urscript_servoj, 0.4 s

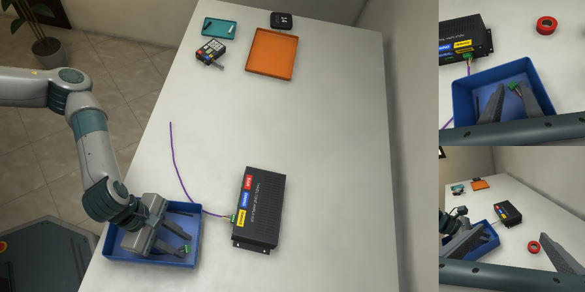R joints 53 104 -62 139 -118 22 42, 506 -394 254, 78 38 -51, 34 -93 -16, 128. L joints 63 1 -83 97 -144 77 52, 587 -219 30, 43 -38 -82, -66 -76 0, 34. Torso joints 682. Camera 559 -392 835, 25 43 -87, 91 -42 6
servoj([0.9317, 1.8119, -1.0804, 2.4244, -2.0554, 0.3829, 0.7383]) # right
rq_move(0) # right
servoj([1.0950, 0.0223, -1.4424, 1.6938, -2.5135, 1.3367, 0.9072]) # left
rq_move(187) # left
set_torso([0.682])

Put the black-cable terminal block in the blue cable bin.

servoj([1.1970, 0.0421, -1.3711, 1.8425, -2.4384, 1.4579, 0.9642]) # left
